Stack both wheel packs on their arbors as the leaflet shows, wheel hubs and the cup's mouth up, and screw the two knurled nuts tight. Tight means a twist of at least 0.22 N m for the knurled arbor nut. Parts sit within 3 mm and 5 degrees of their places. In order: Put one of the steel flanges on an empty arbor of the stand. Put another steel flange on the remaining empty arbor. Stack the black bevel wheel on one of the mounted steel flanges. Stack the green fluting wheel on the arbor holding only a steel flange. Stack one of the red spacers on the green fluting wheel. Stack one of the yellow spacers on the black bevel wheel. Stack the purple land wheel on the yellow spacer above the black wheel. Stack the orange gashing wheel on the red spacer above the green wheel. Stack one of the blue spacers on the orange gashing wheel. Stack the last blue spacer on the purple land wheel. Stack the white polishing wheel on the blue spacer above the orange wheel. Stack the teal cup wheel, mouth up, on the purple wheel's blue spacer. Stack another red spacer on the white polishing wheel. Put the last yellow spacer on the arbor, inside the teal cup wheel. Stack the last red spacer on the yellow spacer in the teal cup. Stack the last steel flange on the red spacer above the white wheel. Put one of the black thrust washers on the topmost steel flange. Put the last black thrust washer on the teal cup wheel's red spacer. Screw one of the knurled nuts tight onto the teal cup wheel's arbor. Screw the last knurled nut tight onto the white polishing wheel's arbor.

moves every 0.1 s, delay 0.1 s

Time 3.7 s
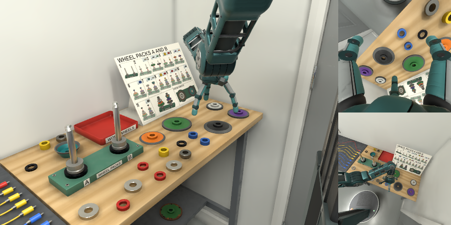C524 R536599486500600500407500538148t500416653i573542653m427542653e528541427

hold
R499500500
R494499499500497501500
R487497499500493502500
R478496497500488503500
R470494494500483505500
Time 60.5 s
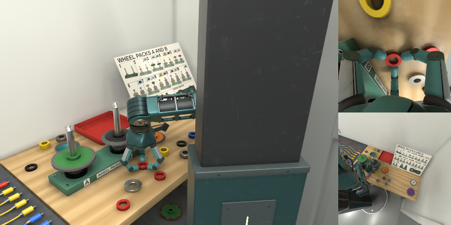C524 R476633440500600500511500401033t500472637i520511637m480511637e543563430

Rt500502499i498499498m502499498
Rt500504497i494496495m507496495
Rt500507495i489494492m511494492
Rt500508495i488493492m512493492
Ri489494493m511494493
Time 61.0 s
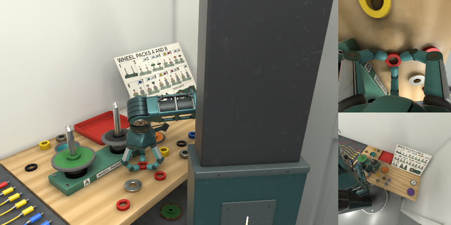C524 R476633440500600500511500401031t500473636i519511636m481511636e543563430

hold
hold
R500492500i489494494
R500482500500499500500
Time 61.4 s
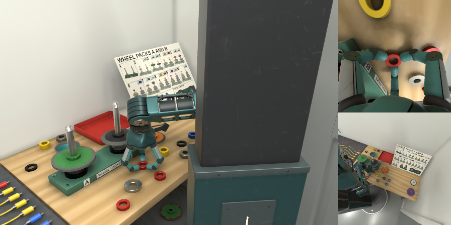C524 R476633440500600500511500401030t500474636i519511636m481511636e543563430

R500469499500497500500
R500459497500494500500
R498452494500491500500
R494449492500488500500
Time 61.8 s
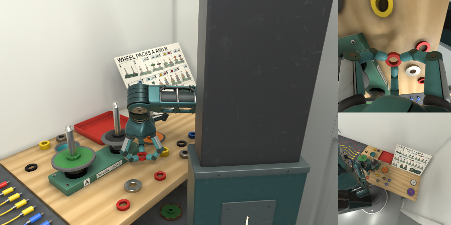C524 R476619439500600500517500401030t500474636i519511636m481511636e545563430

R486451491500487499500
R480455490500488499500
R479465490500490499500
R480473491500492500500
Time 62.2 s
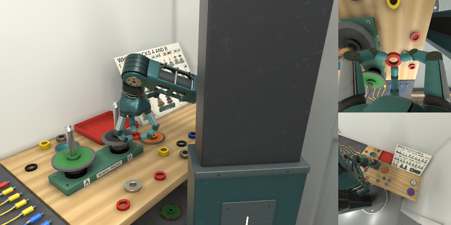C524 R471600435500600500533500406030t500474636i519511636m481511636e537564429

R478475492500493500500
R474474491500494500500
R465473490500495500500
R457475490500496500500
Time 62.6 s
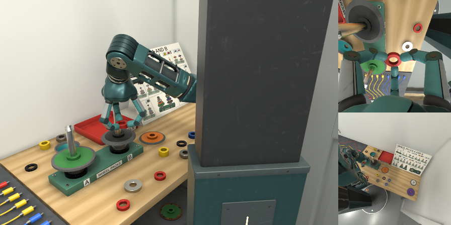C524 R461590431500600501542500409030t500474636i519511636m481511636e523563426

R450481491
R448488492499500500500
R450495494
R454499496500502501500
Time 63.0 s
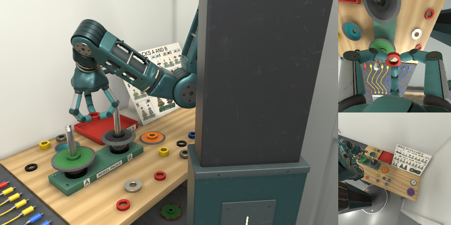C524 R441583427501600500544500410030t500474636i519511636m481511636e503557423

R465503497500502501500
R477504498
R489504499500501501500
hold
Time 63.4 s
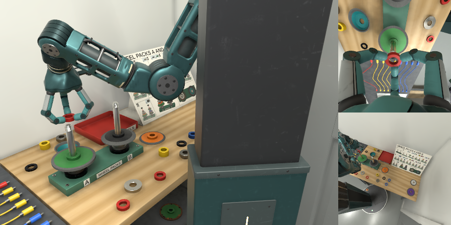C524 R428584426501600500542500409030t500474636i519511636m481511636e494553421

hold
hold
hold
R502506499
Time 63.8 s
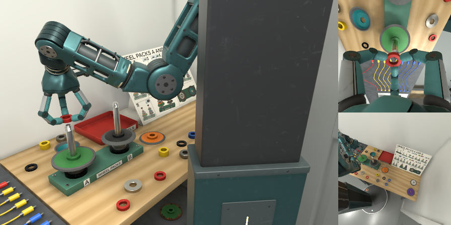C524 R428584426500600500542500409030t500474636i519511636m481511636e494553421

R502511498
R502514498
R501515499
R501518500
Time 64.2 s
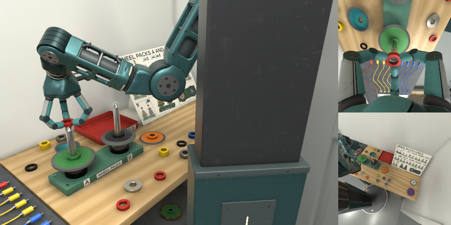C524 R428589425500600500542500409030t500474636i519511636m481511636e496554421

R500522500t500507497i489495493m512494492
R500527500i489495493
R500532500i489495493
R501532500i489495494m512494493
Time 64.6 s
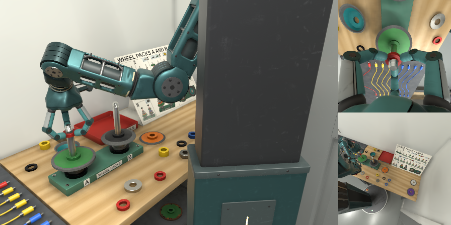C524 R428598425500600500542500409030t500473636i519511636m481511636e499555422

R501528500i489495494
R500520500i489495494
R500513500i489495494
Ri489495494
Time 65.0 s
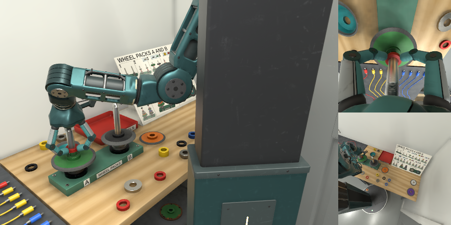C524 R428609425500600500542500409030t500473636i519511636m481511636e500556422

Ri489495493
R500500500i489495493
Ri489495493
Rt500505498i491496496m509495495
R500499501t500502499i497499498m503498498
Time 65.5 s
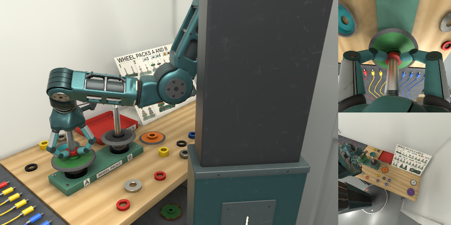C524 R428610425500600500542500409030t500473636i519511636m481511636e500556422

R500497501t500499500i501500500m499500500
R500489500t500499500
R500479500t500498500i501501500m499501500
R500466500t500498500i502501500m498501500
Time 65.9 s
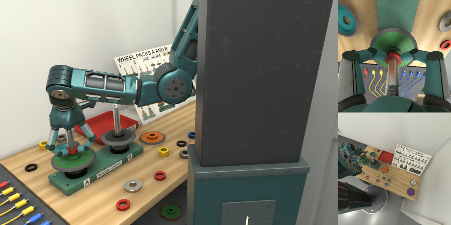C524 R428606425500600500542500409034t500471636i520512636m480512636e500556422

R500457500t500495500i507504500m494504500
R500457500t500492506i511506506m489507506
R502462500500499499500t500491510i511506509m489507509
R510468500500497499500t500495507
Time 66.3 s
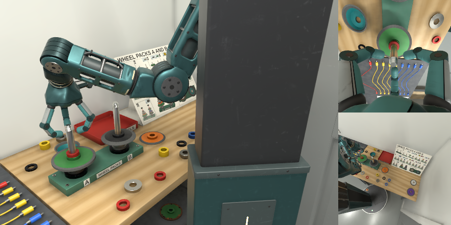C524 R428589425500600500542500409054t500463642i530517642m470517642e497554421

R518471500500495499500t500498503
R530480502500494499500
R538488505500495500500t500497502
R547500509t500499500
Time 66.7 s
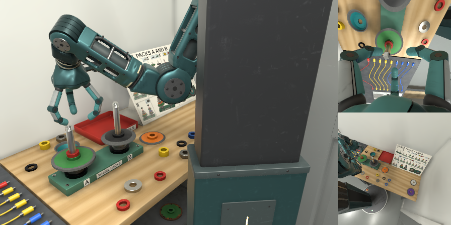C524 R439580426500600500548500413061t500461645i533519645m466519645e503557422

R551508512500501499500t500501500
R553515515500504499500t500501499
R552519517500508499500
R549521518500513499500
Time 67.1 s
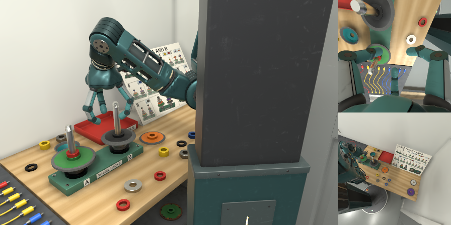C524 R460585433500600500544500410061t500461645i533519645m466519645e523563427

R546521520500517499500
R542522523500519500500
R538524525501519500500
R533527527501519499500
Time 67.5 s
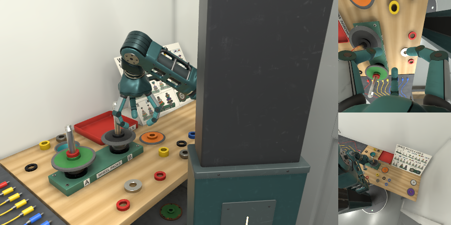C524 R477594442499600500520500402061t500461645i533519645m466519645e541563429

R530531529500520499500
R526533528500520500500
R522535525501519500500
R518536521501518500500
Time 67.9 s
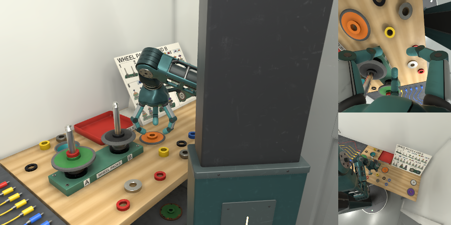C524 R488607453500600499492499400061t500461645i533519645m466519645e551562427

R515536518501516500500
R510530512501511500500
R505523506501506500500
R502512502
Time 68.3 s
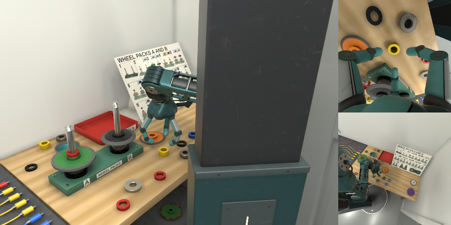C524 R493620459500600500476500403061t500461645i533519645m466519645e552562424

R500504501500501500500
R500500500
hold
hold
hold
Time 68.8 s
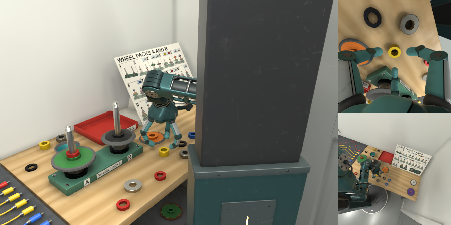C524 R493621459500600500475500403061t500461645i533519645m466519645e552562424

hold
R500507500t500504495i496498493m504498493
R500514500t500505493
R500518500i496498493m504498493
R500518500t500502497i496498496m504498496
R500515500i496498498m504497498
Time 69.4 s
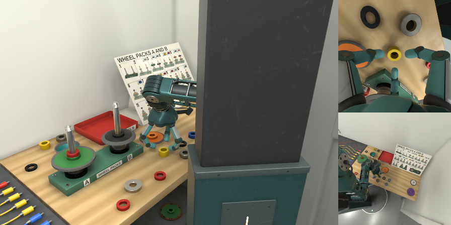C524 R493627459500600500475500403051t500466639i529517638m471517638e551562424

R500512500t500501498i496498499m504498499
R500508500t500502499i495497500m505497500
R500505500t500504499m504497500
Rt500504500i496497500m504497500
